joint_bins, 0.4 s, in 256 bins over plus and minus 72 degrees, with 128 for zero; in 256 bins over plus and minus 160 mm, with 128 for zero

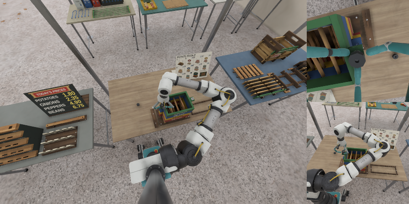R joints 113 56 -95 118 -76 94 -165, 408 -178 255, 0 0 -100, 69 73 0, 39, tips 0 -25 167, 23 13 168, -22 13 167. Torso joints 308. Base. Camera 97 -24 1052, 42 -11 -90, -26 -97 0

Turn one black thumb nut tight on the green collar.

128 128 128 128 128 128 129 42 128 132 128 125 126 128 131 126 128 128 128 128 128
